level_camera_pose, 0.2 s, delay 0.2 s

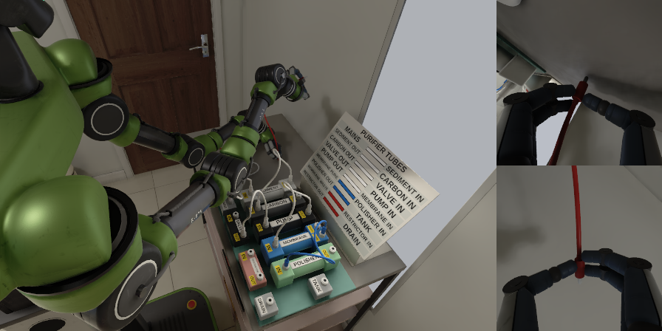R 197 503 970, 37 22 90, -59 -69 42, 5, tips 0 -11 126, 12 11 130, -12 12 131. L 154 875 958, 55 59 -59, 40 44 80, 9, tips 0 13 129, 12 -13 130, -12 -13 130. Base. Camera 1757, 1 70 72, 100 -1 0
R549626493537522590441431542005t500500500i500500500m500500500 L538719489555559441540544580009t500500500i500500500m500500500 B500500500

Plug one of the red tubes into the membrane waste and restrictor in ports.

R549626493537522590441431542000t500511494i500490495m500488493 L538719489555559441540544580006t500500501i500500501m500508500
